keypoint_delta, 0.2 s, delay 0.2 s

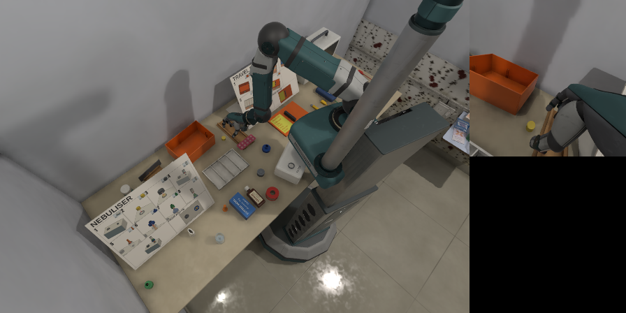R -23 1025 740, -31 94 -16, -66 -9 75, 38, tips 15 10 124, 15 83 125, 6 43 74. Base. Camera 1904, 1 87 50, 100 -1 0

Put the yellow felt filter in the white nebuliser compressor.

R509510523464480473479489495t500500500i500500500m500500499
